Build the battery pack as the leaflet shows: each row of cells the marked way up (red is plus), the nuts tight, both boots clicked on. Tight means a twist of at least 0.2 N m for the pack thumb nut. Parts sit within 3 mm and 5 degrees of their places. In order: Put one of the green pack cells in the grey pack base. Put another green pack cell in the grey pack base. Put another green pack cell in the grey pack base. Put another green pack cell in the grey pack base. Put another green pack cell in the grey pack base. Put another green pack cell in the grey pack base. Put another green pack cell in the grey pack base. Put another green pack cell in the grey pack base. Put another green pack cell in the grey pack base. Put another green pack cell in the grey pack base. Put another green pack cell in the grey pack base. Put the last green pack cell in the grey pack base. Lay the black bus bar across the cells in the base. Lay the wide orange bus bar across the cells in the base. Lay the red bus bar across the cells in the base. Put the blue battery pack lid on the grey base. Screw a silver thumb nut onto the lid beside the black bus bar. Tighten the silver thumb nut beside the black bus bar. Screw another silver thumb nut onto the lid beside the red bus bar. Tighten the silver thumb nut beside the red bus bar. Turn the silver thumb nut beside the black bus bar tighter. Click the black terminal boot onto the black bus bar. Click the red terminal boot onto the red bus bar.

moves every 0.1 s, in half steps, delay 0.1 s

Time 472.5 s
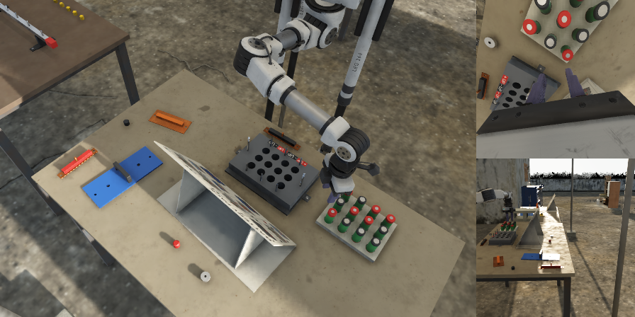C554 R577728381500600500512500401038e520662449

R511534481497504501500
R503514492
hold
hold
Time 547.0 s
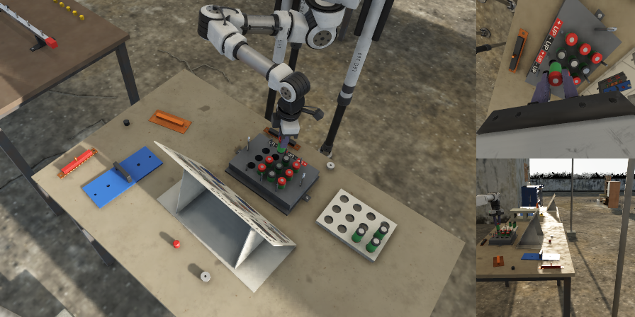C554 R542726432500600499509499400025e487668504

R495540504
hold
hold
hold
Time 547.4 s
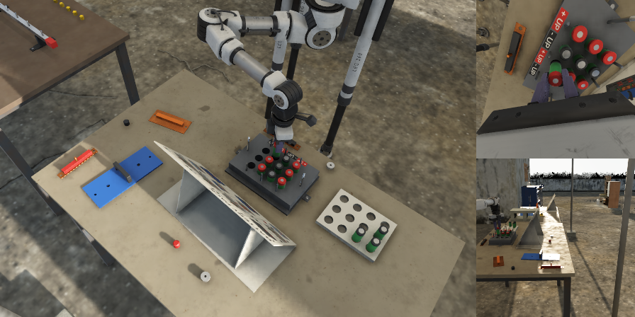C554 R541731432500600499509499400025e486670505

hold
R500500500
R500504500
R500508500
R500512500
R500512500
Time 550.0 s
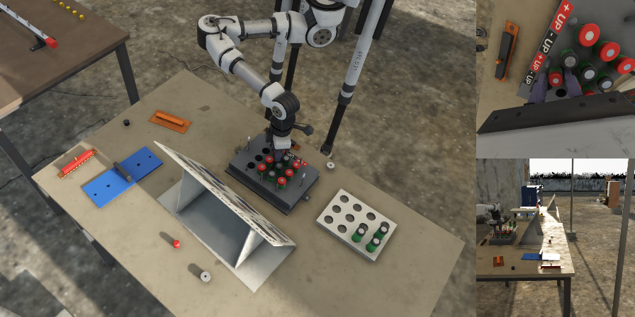C554 R541742432500600499509499400034e486676504

hold
hold
R500474500
R502446497500500500504
R511420484
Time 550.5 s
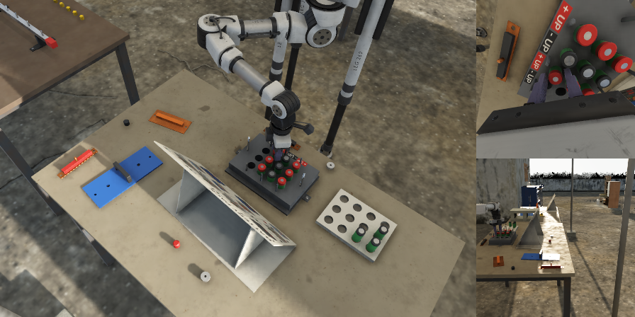C554 R541737432500600499509499400034e486674504

R526412467
R546426444
R562452424
R572478414
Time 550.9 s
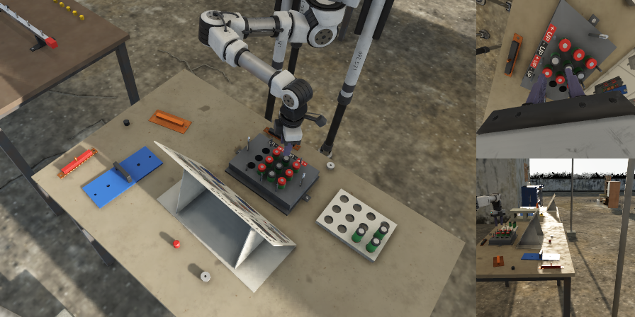C554 R549723422500600499509499400038e490666491

R574492410
R575504409499500502500
R574510408
R574516408
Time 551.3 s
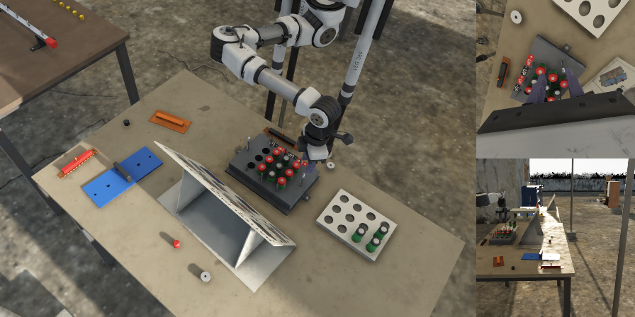C554 R565722404500600500509500400038e501665469

R573518409
R574518410
R573520409
R573520409
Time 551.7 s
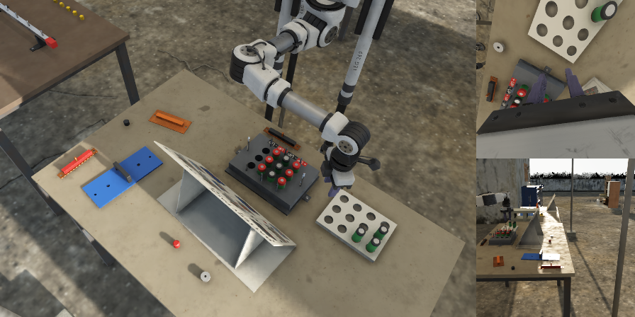C554 R580726385500600500509500400038e517667451

R573520409
R574520410
R569524414
R550534435
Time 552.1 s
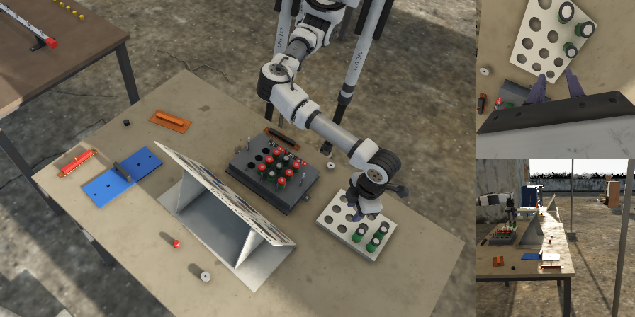C554 R593729370500600500509500400038e532669440

R529540462
R509530484
R502512494
hold
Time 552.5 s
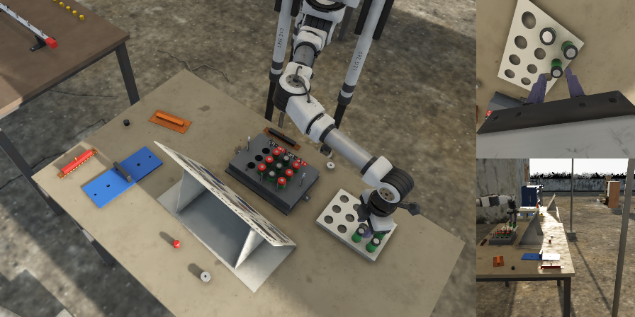C554 R599735363500600500509500400038e543673435

hold
hold
R497510501
R497520501
R498532499
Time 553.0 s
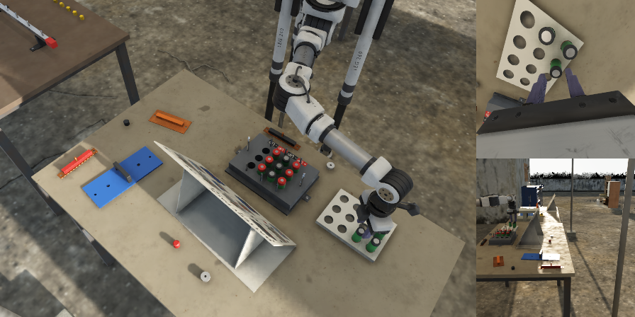C554 R598737363500600500509500400038e543674435

R498534499
R500528500
R500520500
hold
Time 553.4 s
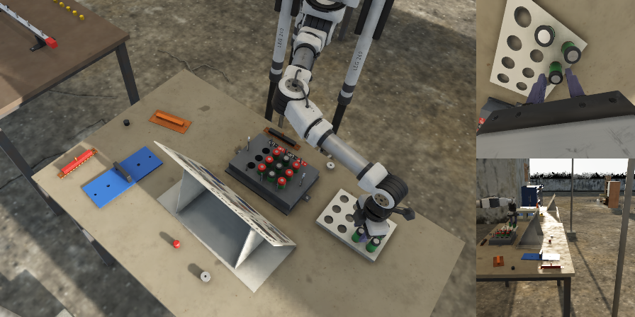C554 R598743363500600500509500400038e543677435

R500504500
hold
R500500500500500500462
hold
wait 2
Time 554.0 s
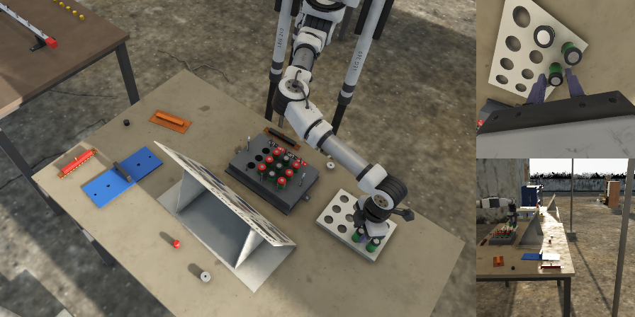C554 R598743363500600500509500400032e543677435

hold
hold
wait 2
R499478502
R495456504
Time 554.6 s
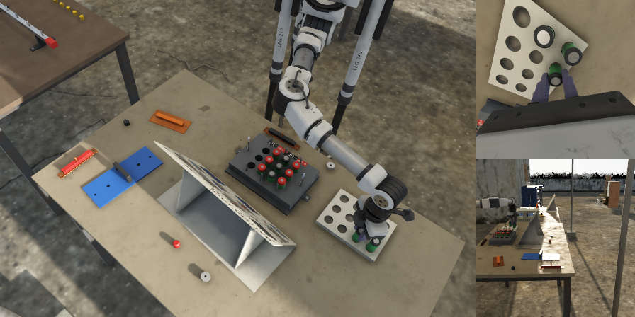C554 R598742363500600500509500400025e543677435

R474444521
R448450540
R427460556
R417468564e405488556
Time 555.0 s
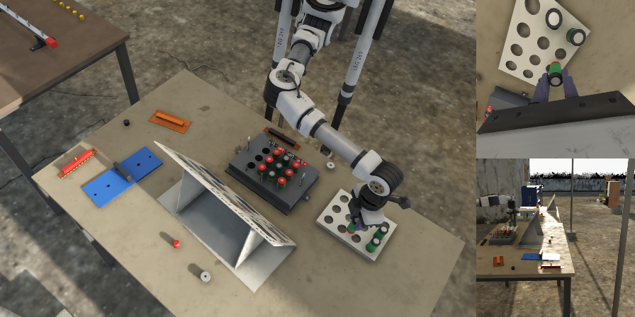C554 R589732369500600499509499400025e532671440

R412472571e405490563
R412474571e411486569
R412474571
R412474571
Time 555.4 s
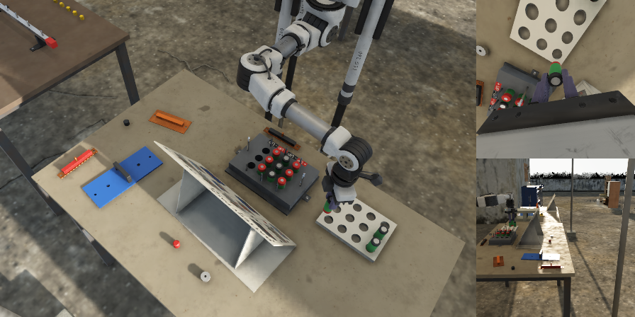C554 R572727383500600499509499400025e514668454

R411472569
R409474571
R409474571
R409474571
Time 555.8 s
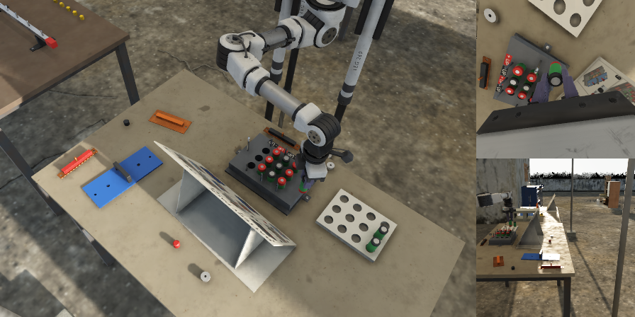C554 R556722395500600499509499400025e503666466

R411478569
R412484571
R412492571
R411504569
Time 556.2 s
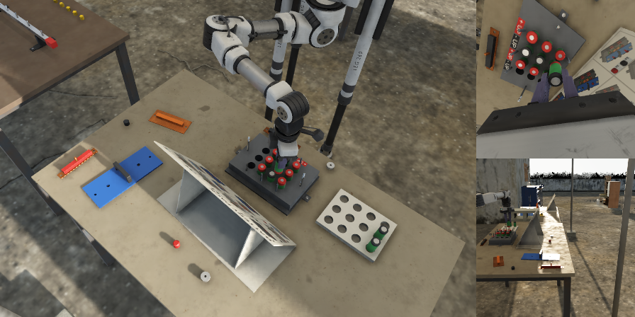C554 R535718411500600499509499400025e490664491

R416528566
R429550558
R455560537e487542547
R479558517e494538520
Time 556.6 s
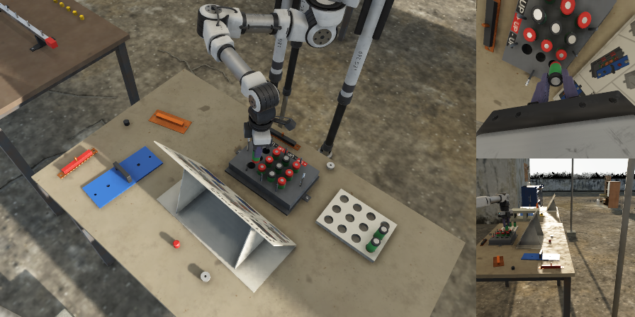C554 R521726422500600499509499400025e486669507

R494538505e497520508
R499514502500500500500
hold
hold
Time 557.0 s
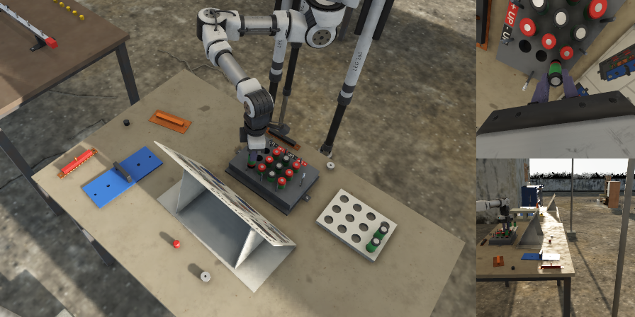C554 R520731423500600499509499400025e486672508

hold
R500502500
R500506500
R501510498
R501512498
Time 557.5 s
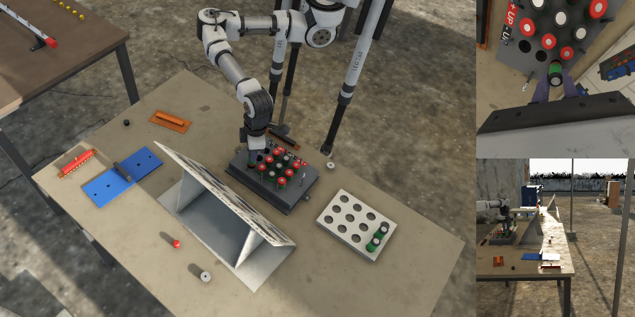C554 R520732423500600499509499400025e486672507

R500512500
R500512500
R502510501
R502510501
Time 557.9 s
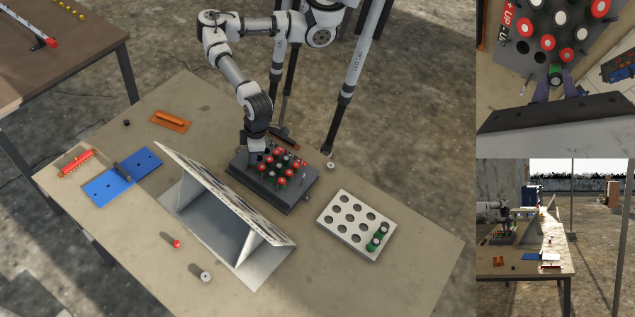C554 R520735423500600499509499400025e485674507

R500510500
R500512500
R500510500
R500510500
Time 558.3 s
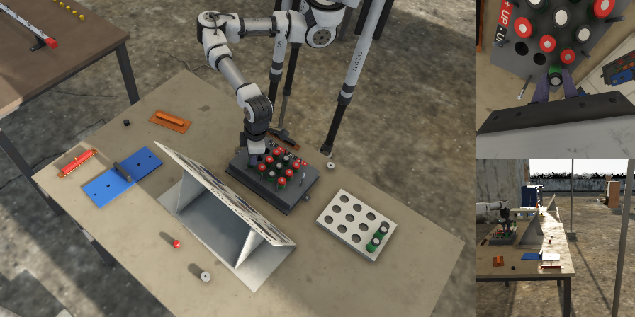C554 R521737423500600499509499400025e485675507

R500510500
R500512500
R500510500
R500510500
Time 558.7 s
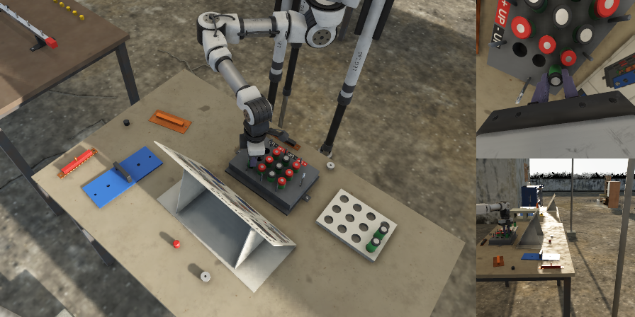C554 R520739423500600499509499400025e485676507

R500510500
R500512500
R500510500
R500508500500500500515
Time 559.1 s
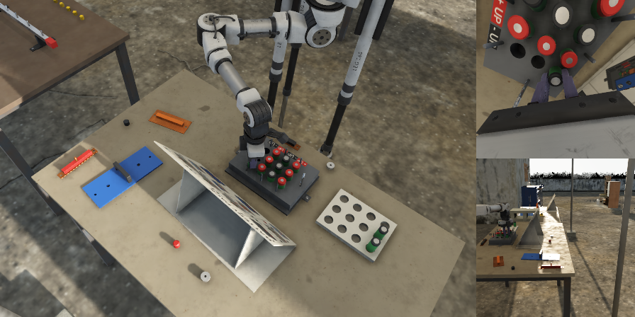C554 R520742423500600499509499400025e485677507

R499504502500500500509
hold
R500500500
hold
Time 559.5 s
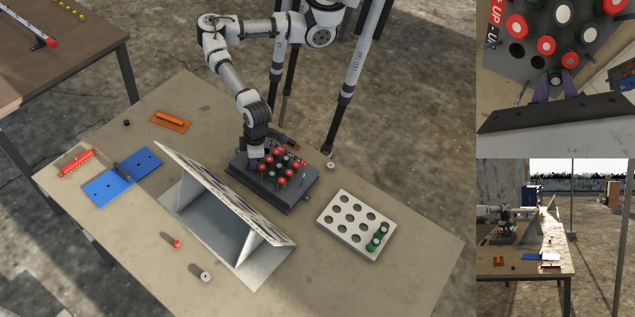C554 R520742423500600499509499400034e485677507

hold
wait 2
R500474500
R503446499500500500504
R516420491
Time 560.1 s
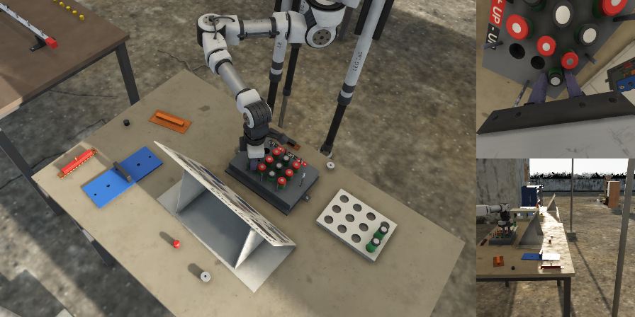C554 R520739423500600499509499400034e485675507

R532412478
R559426461
R580448448
R594472441
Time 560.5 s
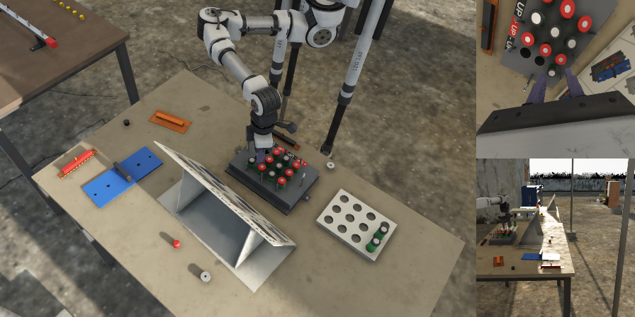C554 R527725419500600499509499400038e487668501

R596486438
R598500439
R596506438
R596510438
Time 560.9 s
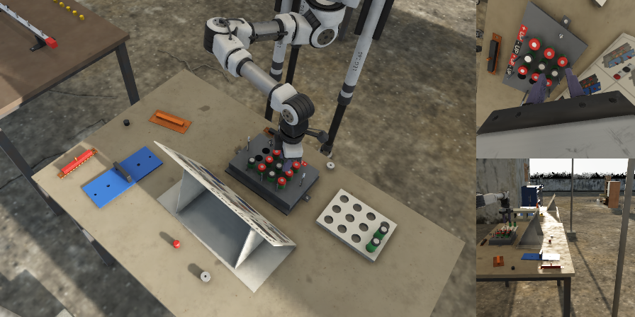C554 R546721407500600500509500400038e494665482

R598512439
R598514439
R598516439
R596516438
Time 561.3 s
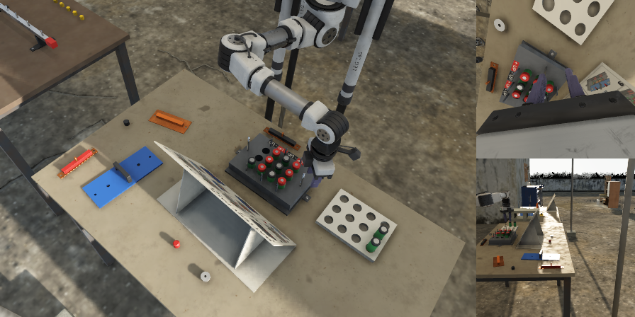C554 R566723395500600500509500400038e506665463

R596514438
R596514438
R596514438
R596514438
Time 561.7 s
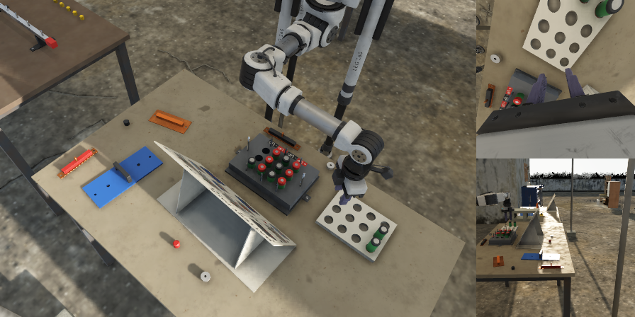C554 R586726383500600500509500400038e522667447

R596514438
R596516438
R591520442
R567528456497500501500
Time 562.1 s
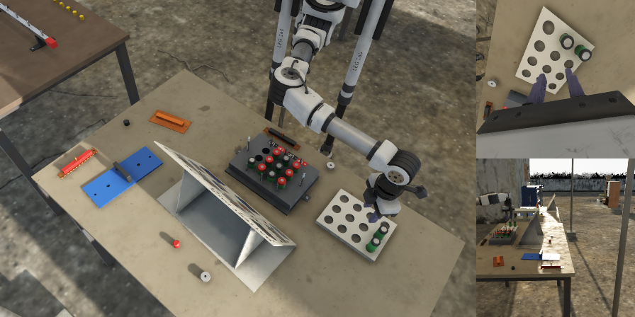C554 R608730369500600500509500400038e548671433

R539536476
R512526489
R503510495
hold
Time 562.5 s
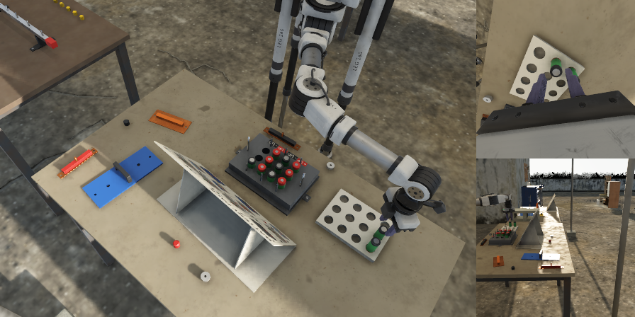C554 R616735364500600500509500400038e554673431

hold
hold
R499510502
R499520502
R499532502
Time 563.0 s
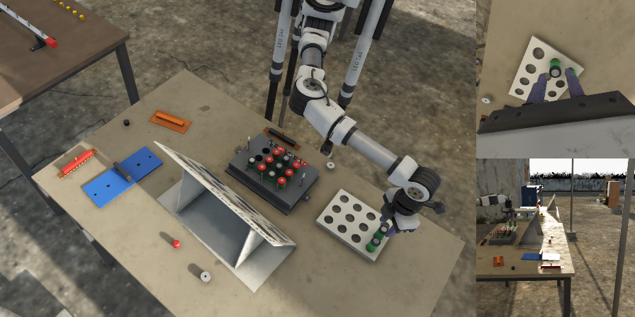C554 R615736364500600499509499400038e554674431

R500534500
R500530500
R500520500
R500510500
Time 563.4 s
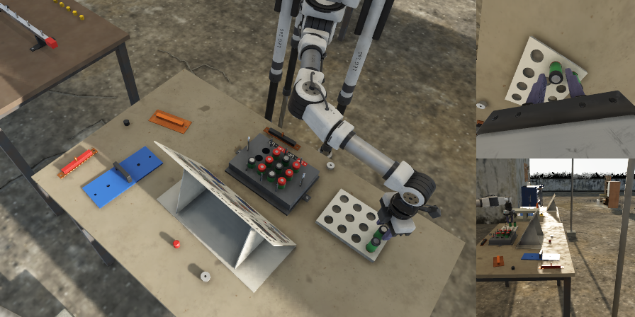C554 R615742364500600499509499400038e554677431

hold
hold
R500500500500500500462
hold
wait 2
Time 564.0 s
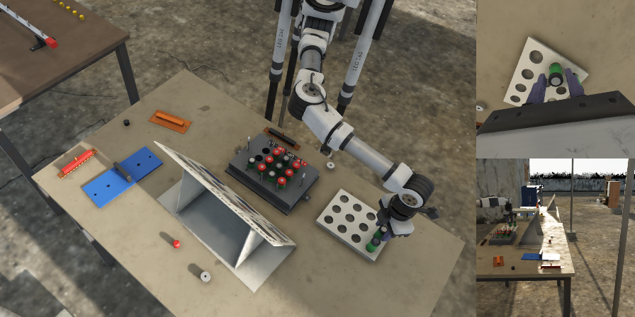C554 R615743364500600499509499400037e554677431

hold
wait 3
R500474500
R496446502
R486416510
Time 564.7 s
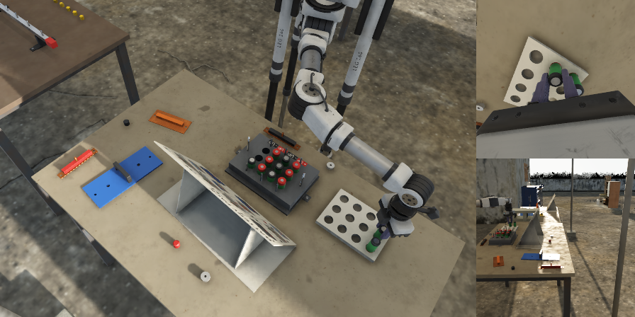C554 R615740364500600499509499400025e554675432

R471406521
R453410536e442460521
R437426549e421466533
R423442559
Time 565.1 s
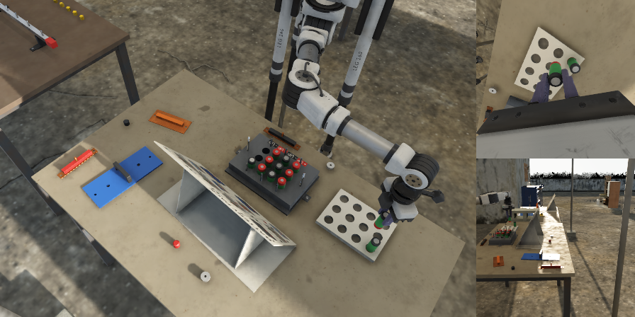C554 R608723370500600499509499400025e542666436

R418454562
R413464566
R412472568503500499500
R411478569
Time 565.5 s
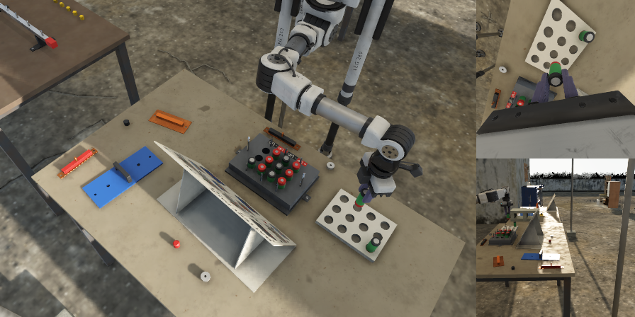C554 R592714382500600498509498400025e524661447

R411484569
R411488569
R409490568
R409492568
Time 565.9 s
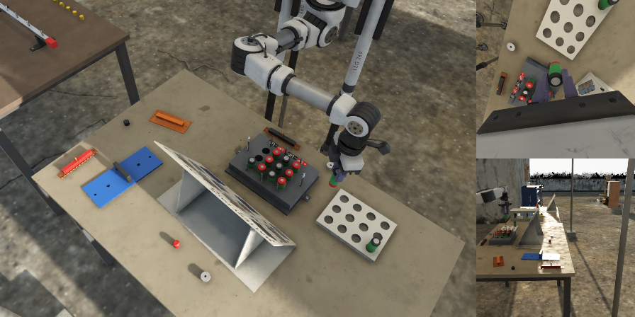C554 R574711396500600499509499400025e507660462

R409494568
R411498569
R411502569
R411510569
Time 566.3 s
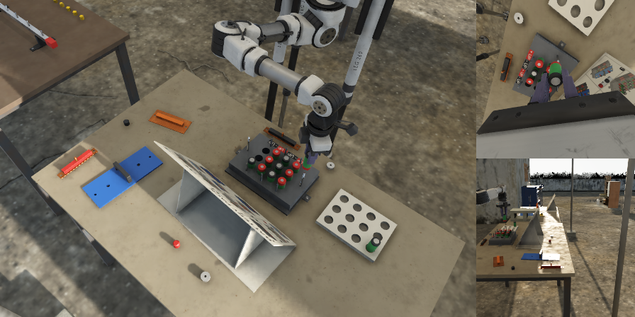C554 R558709408500600499509499400025e498660476

R409516568e458524600
R413526566e463532599
R418538562
R430560556
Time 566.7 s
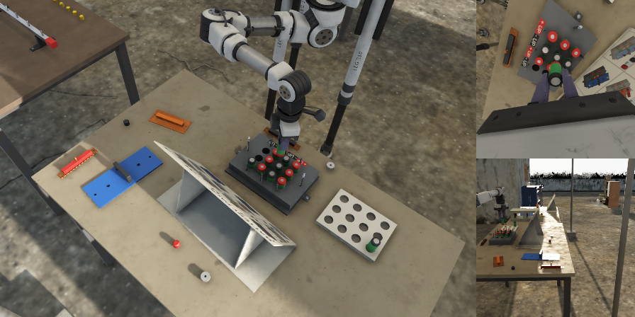C554 R537714423500600499509499400025e487666501

R442576545
R465574527
R484562513
R498536503
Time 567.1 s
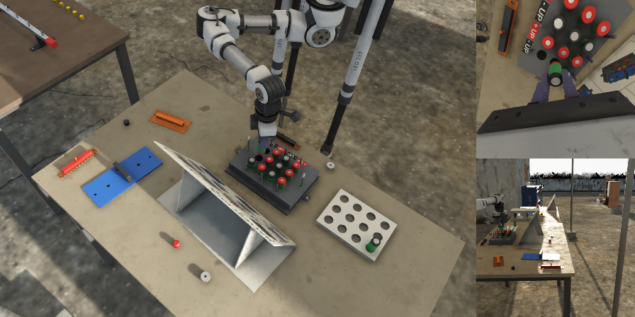C554 R527728430500600499509499400025e485674511

R499514502500500500500
hold
hold
hold
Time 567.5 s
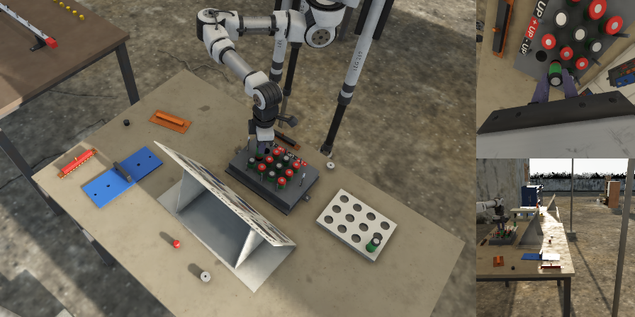C554 R527731431500600499509499400025e485675512

R500500500
R500506500
R500510500
R500512500
R500512500
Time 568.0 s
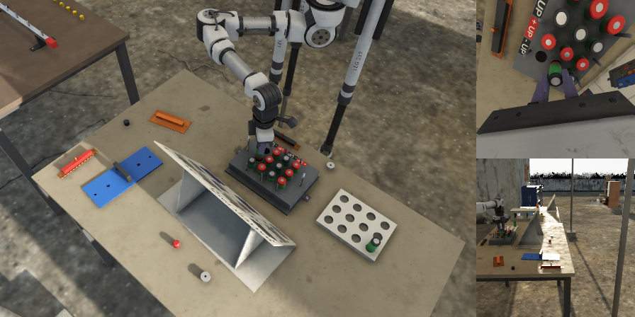C554 R527733431500600499509499400025e485676512

R500512500
R500510500
R500510500
R500510500
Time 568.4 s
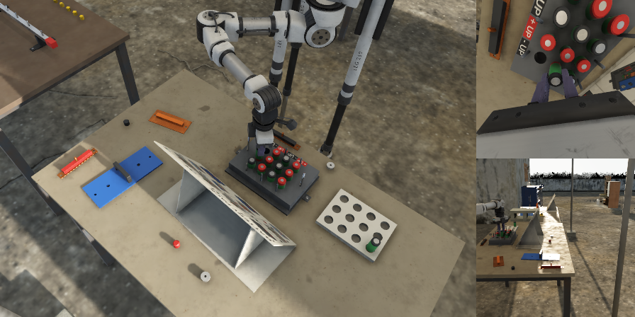C554 R527735431500600499509499400025e485677512

R500510500
R500510500
R500510500
R500512500
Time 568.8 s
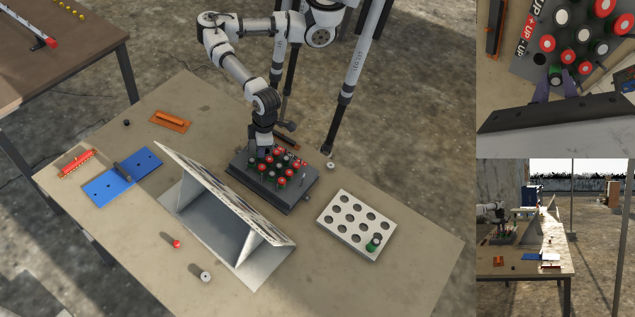C554 R527737431500600499509499400025e485678512

R500512500
R500510500
R500510500
R500510500
